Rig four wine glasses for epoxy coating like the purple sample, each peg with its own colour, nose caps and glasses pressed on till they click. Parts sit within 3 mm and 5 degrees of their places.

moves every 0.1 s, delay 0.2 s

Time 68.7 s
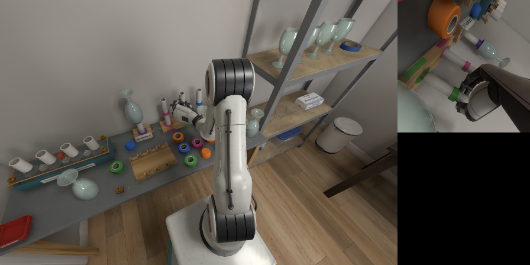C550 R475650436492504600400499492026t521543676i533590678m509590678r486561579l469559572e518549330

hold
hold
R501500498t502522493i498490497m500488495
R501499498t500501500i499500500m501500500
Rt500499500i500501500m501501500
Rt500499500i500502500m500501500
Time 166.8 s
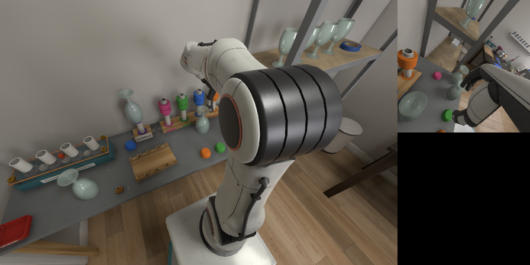C550 R528622392499600501597500524074t521519677i533614678m509614678r486557594l470555585e520530283

R504544470499515500500
R504549477499515500500
R504550485499514500500
R503551495499513500500
R503548503499512500500
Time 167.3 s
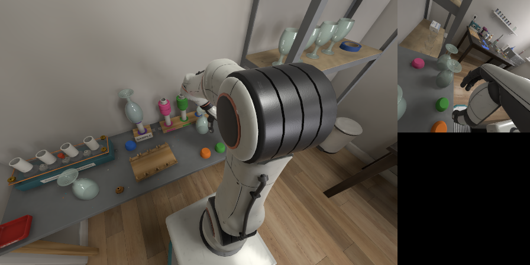C550 R530646376500600500600500495074t521519677i533614678m509614678r486557594l470555585e520530284

R503541509500510500500
R502534510500507500500
R502523509500505500500
R501514507501503501500
R501506503
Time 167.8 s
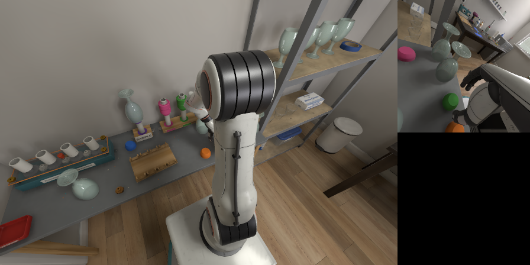C550 R531669378501600499597499476074t521519677i533614678m509614678r486557594l470555585e515535306

R500502500
R500499499500500500500
R500499499
hold
hold
hold
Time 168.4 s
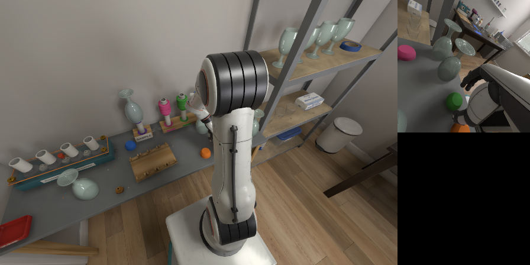C550 R531672380500600500597500474074t521519677i533614678m509614678r486557594l470555585e514537310

hold
R501499500
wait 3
R501504500
R501510500
R502515501
R502518501
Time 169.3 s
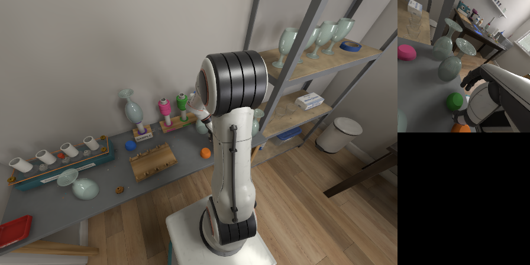C550 R532673380500600500597500474074t521519677i533614678m509614678r486557594l470555585e514537311

R501518500
R500515499t500503500i500497500m500496500
R500512499t500505500i500495500m500494500
R501509500t500505500
R501504500t500505500i500495500m500494500
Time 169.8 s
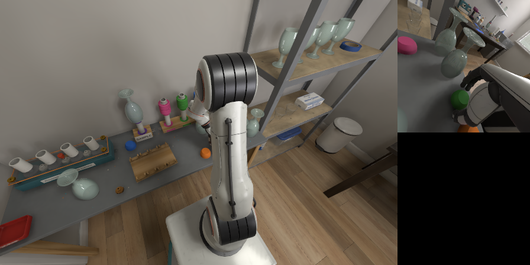C550 R532682381500600500597500474071t522520677i533613678m509612678r486557594l470555585e513541317

Rt500504500i500495500m500494500
R500499499t500504500i500495500m500494500
Rt500504500i500495500m500494500
Rt500499500i500495500m500499499
Ri500495500
